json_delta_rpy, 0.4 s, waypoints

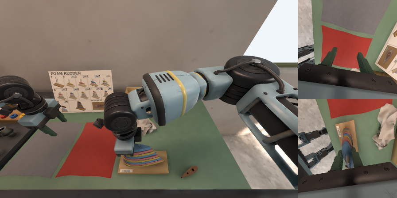R 309 67 198, -1 -1 -100, 100 1 -1, 25. L 399 402 196, 1 -1 -100, 100 0 1, 59. Base. Head 0 43. Camera 159 0 587, 73 0 -68, 0 -100 0

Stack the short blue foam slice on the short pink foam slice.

{"right": {"position": {"x": 0.1, "y": 0.1, "z": -1.4}, "grip": 0.22}, "base": {"forward": 0.1, "left": 0.0, "turn_left": 0.0}, "head": {"pan": 0.0, "tilt": -0.2}}
